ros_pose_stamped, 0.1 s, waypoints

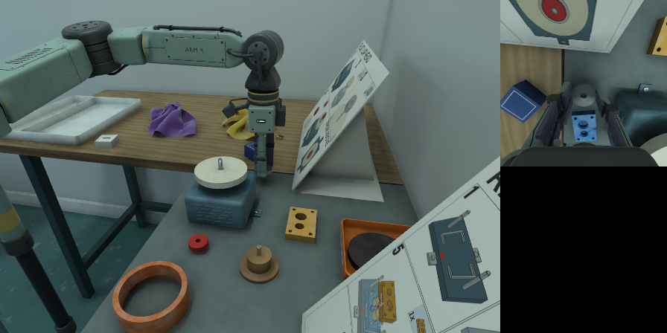R 615 355 845, 0 0 -100, 6 -100 0, 40. Base. Camera 709 -243 1185, -18 85 -50, 98 20 -1
pose: {position: {x: 0.6148, y: 0.3551, z: 0.8451}, orientation: {x: -1.000, y: -0.031, z: -0.001, w: 0.000}}
gripper: {position: 0.0400}
base: {forward: 0.0000, left: 0.0000, turn_left: 0.000}

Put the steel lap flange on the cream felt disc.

pose: {position: {x: 0.6147, y: 0.3539, z: 0.8952}, orientation: {x: -0.995, y: -0.101, z: -0.001, w: 0.000}}
gripper: {position: 0.0309}
base: {forward: -0.0003, left: 0.0003, turn_left: 0.000}
